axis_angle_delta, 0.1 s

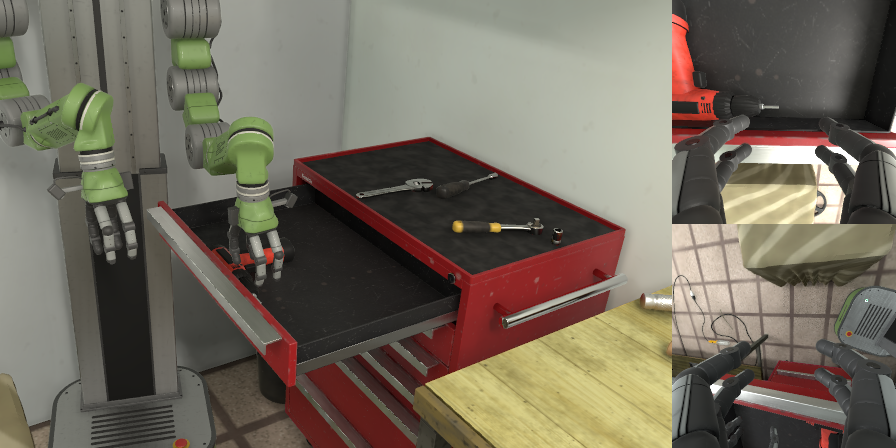R 489 11 177, 24 9 -97, -93 -28 -26, 72, tips 18 -45 146, 18 44 147, -18 44 146, -18 -44 147. L 510 268 126, -1 4 -100, 96 28 1, 77, tips 19 46 146, 18 -47 147, -18 -46 147, -18 46 147. Camera 1653 55 786, -86 28 -44, 28 96 6

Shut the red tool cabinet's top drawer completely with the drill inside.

right position: 0.0 -0.1 0.0; rotation: 0.95 0.29 0.10 0.1; gripper: 7.2; thumb: 0.0 0.0 0.0; index: 0.0 0.0 0.0; middle: 0.0 0.1 0.0; ring: 0.0 0.0 0.0
left position: 3.3 -4.5 0.3; rotation: 0.93 0.35 0.00 4.2; gripper: 7.8; thumb: 0.0 0.0 0.0; index: 0.0 0.0 0.0; middle: 0.0 -0.1 0.0; ring: 0.0 0.0 0.0
